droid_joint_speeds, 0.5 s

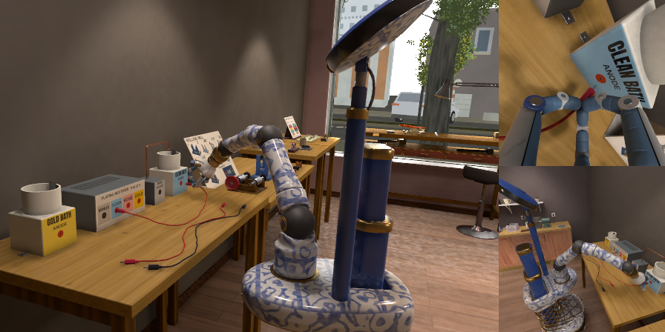R joints 67 39 11 73 30 38 2, 486 -544 913, 62 -25 -74, 2 -94 34, 4, tips 0 -10 133, 8 5 131, -9 6 134. Torso joints 383. Base. Camera 207 1230 1374, 1 -98 -20, -100 -2 4

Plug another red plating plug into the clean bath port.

[0.04, 0.02, 0.08, 0.00, 0.06, -0.04, -0.10, 0.99, 0.000, 0.000, 0.000, 0.000, 0.000, 0.000, 0.000, 0.000, 0.000, 0.000, 0.000, 0.000, 0.000]
